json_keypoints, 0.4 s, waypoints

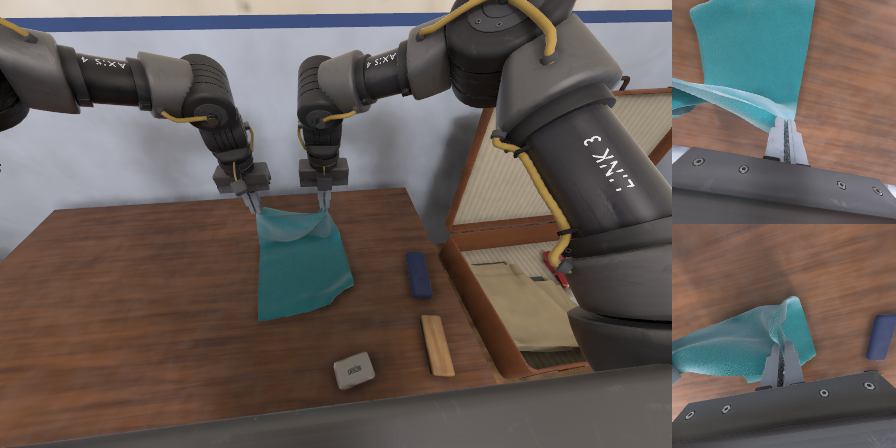R 563 -20 329, 1 2 -100, -1 -100 -2, 4. L 560 158 329, 0 -2 -100, 1 100 -2, 4. Base. Head -6 49. Camera 128 -8 738, 66 -7 -75, -10 -100 0
{"right": {"points": [562.5, -22.7, 449.0, 563.4, -8.3, 329.2, 563.2, -32.5, 328.8]}, "left": {"points": [560.4, 160.5, 448.9, 560.5, 170.0, 328.6, 560.3, 146.4, 329.1]}, "base": [0.0, 0.0, 0.000], "head": [-0.100, 0.851]}

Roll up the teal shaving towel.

{"right": {"points": [562.7, -22.8, 448.5, 563.4, -9.8, 328.7, 563.2, -31.1, 328.3]}, "left": {"points": [560.8, 160.5, 448.4, 560.7, 168.7, 328.3, 560.5, 148.1, 328.6]}, "base": [0.1, 0.0, 0.000]}
